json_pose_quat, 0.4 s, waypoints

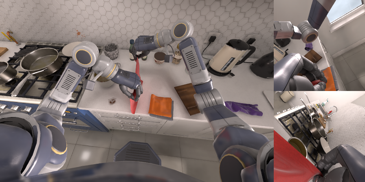R 548 46 686, 30 27 -91, -5 96 27, 0, tips 15 45 122, 24 53 125, 7 54 125, -10 43 56, -22 42 51. L 317 42 660, -15 -17 -98, -5 99 -16, 0, tips 18 -48 121, 24 -56 126, 6 -50 123, -10 -43 56, -22 -42 51. Base. Head 6 57. Camera 104 7 1050, 54 5 -84, 10 -100 0
{"right": {"position": [0.548, 0.046, 0.686], "rotation": [0.153, -0.005, 0.978, 0.138], "gripper": 0.000, "thumb": [0.015, 0.045, 0.122], "index": [0.024, 0.053, 0.125], "middle": [0.007, 0.054, 0.125], "ring": [-0.010, 0.043, 0.056], "little": [-0.022, 0.042, 0.051]}, "left": {"position": [0.317, 0.042, 0.660], "rotation": [0.076, 0.018, -0.994, 0.082], "gripper": 0.000, "thumb": [0.018, -0.048, 0.121], "index": [0.024, -0.056, 0.126], "middle": [0.006, -0.050, 0.123], "ring": [-0.010, -0.043, 0.056], "little": [-0.022, -0.042, 0.051]}, "base": [0.000, 0.000, 0.000], "head": [0.098, 0.999]}

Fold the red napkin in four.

{"right": {"position": [0.548, 0.018, 0.720], "rotation": [0.152, -0.012, 0.978, 0.139], "thumb": [0.018, 0.060, 0.115], "index": [0.022, 0.045, 0.121], "middle": [0.006, 0.047, 0.120], "little": [-0.021, 0.042, 0.051]}, "left": {"position": [0.317, 0.004, 0.692], "rotation": [0.082, 0.024, -0.992, 0.091], "thumb": [0.017, -0.059, 0.116], "index": [0.021, -0.045, 0.121], "middle": [0.005, -0.045, 0.121], "ring": [-0.010, -0.044, 0.056], "little": [-0.021, -0.041, 0.052]}, "base": [-0.001, 0.000, 0.000]}
